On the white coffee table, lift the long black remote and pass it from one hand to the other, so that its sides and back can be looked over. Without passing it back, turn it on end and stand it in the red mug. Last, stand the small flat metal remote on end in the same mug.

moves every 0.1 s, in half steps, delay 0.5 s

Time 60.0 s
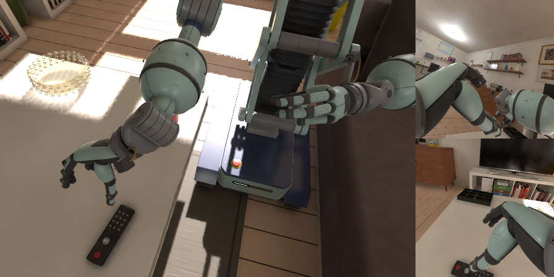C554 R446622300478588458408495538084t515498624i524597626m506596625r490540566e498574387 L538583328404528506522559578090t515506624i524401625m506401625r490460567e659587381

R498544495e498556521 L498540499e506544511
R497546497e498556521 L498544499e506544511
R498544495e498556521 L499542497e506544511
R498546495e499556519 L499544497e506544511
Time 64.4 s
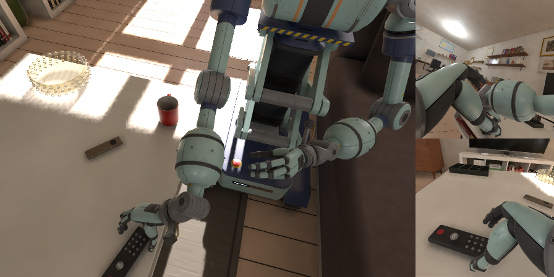C554 R462676289474588460413497550080t515499625i523594625m506594625r490540566e509618372 L538636328404528506522559577090t515506624i524401625m506401625r490460567e659642381

R499506493t500502500i500496500m500497500
R499510493t500504500
R497514492t500501500i500499500m501500500
R497514490t500509501i500496501m500495500r500500499
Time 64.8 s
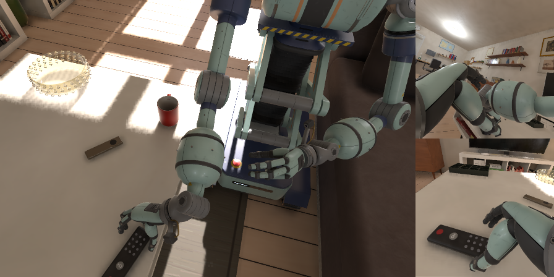C554 R462676289474588460413497550080t515499625i523594625m506594625r490540566e509619373 L538636328404528506522559577090t515506624i524401625m506401625r490460567e659642381

R499516493503500499500t500500499i500499500m500499500r501500500
R499516493t500502500i500498500m500498500r501500500
R497516490t500511500i500494500m500494500r500500498
R497514490t500499500i500501500m500501500r499500500
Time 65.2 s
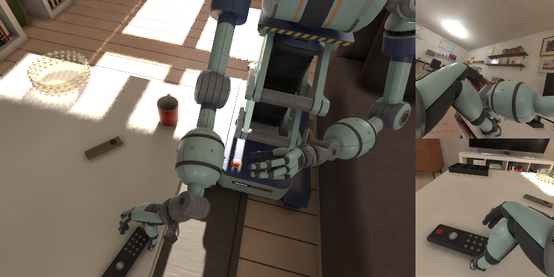C554 R462677289474588460414497550074t515502625i523591625m506591625r490540566e509619373 L538636328404528506522559577090t515506624i524401625m506401625r490460567e659642381

R499516491
R499518491
R498516488
R498516488500498500500
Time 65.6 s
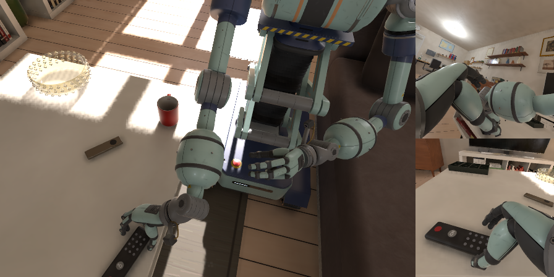C554 R462680289474588461413497550065t515507625i523588626m506588625r491540565e509616371 L538636328404528506522559577090t515506624i524401625m506401625r490460567e659642381

R497516490
R497518490
R496518488
R496518488
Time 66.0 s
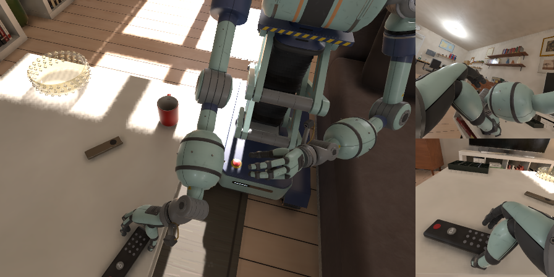C554 R462682290474588461413497550071t515504625i523590626m506590625r490540566e510614370 L538636328404528506522559577090t515506624i524401625m506401625r490460567e659642381

R496518488
R496516488498500499500
R497516492
R498508488
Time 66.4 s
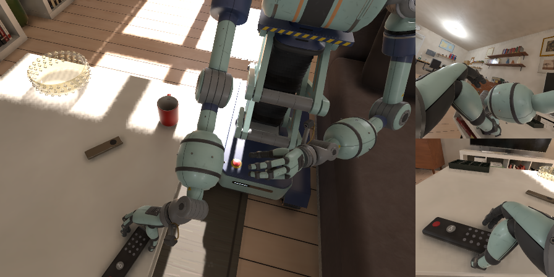C554 R462684290474588461413497549071t515504625i523590626m506590625r490540566e510613368 L538636328404528506522559577090t515506624i524401625m506401625r490460567e659642381

hold
hold
R496508488
hold
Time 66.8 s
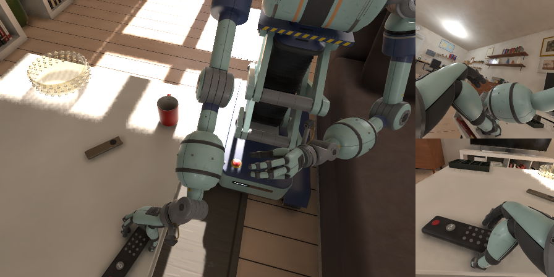C554 R462685290474588460413497549071t515504625i523590626m507590625r490540566e510613369 L538636328404528506522559577090t515506624i524401625m506401625r490460567e659642381

hold
Rm500499500
R497508486502500501500t500504500i500496500m500495500
hold
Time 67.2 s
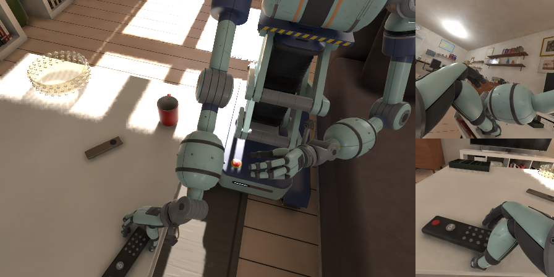C554 R462685290475588460413497549071t515504625i523590626m506590625r490540566e510613369 L538636328404528506522559577090t515506624i524401625m506401625r490460567e659642381

Rt500504500i500496500m500495500
Rt500504500i500496500m500495500
Rt500504500i500496500m500495500
Rt500504500i500496500m500495500
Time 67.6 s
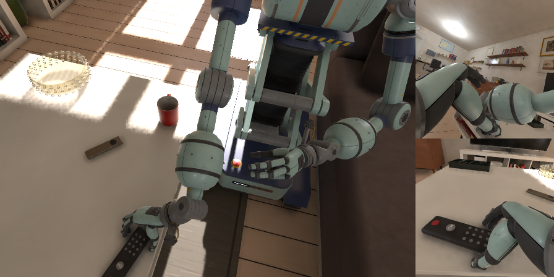C554 R462685290475588460413497549069t515504625i523589626m506589625r490540566e510613368 L538636328404528506522559577090t515506624i524401625m506401625r490460567e659642381

Rt500504500i500495500m500495500
Rt500504500i500495500m500495500
Rt500504500i500495500m500495500
Rt500499500i500495500m499500500
